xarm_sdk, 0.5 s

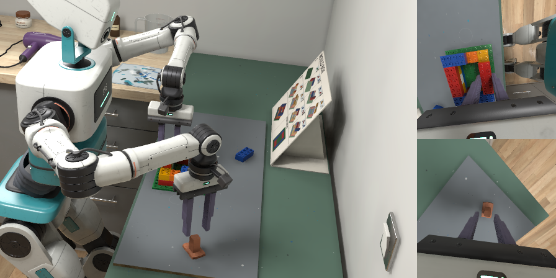R 464 -328 83, 0 0 -100, -82 -57 0, 45. L 341 14 76, 0 0 -100, -100 -1 0, 30. Base. Camera 517 -1508 1024, -3 87 -50, 99 9 9
right.set_servo_cartesian([464.5, -327.8, 82.7, 179.9, 0.1, -55.5])
right.set_gripper_position(298)
left.set_servo_cartesian([341.5, 13.7, 76.3, -179.9, 0.0, -89.7])
left.set_gripper_position(201)
base.move(0.0, 0.0, 0.0)

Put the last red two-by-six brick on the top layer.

right.set_servo_cartesian([464.6, -327.7, 82.5, 179.9, 0.1, -55.5])
left.set_servo_cartesian([342.4, 13.4, 71.4, -179.9, 0.0, -89.2])
left.set_gripper_position(135)
base.move(0.1, 0.1, 0.0)
